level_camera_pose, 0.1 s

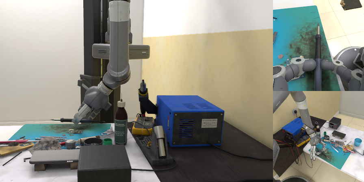R -238 330 1019, -63 77 9, 15 0 99, 8, tips 0 -18 157, 30 103 172, 0 14 160, -30 103 172. Camera 360, 1 19 98, 100 -3 0
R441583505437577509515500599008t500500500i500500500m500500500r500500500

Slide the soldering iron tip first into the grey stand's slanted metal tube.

R441578505437577509515500599000t500506497i500496502m500490495r500496502
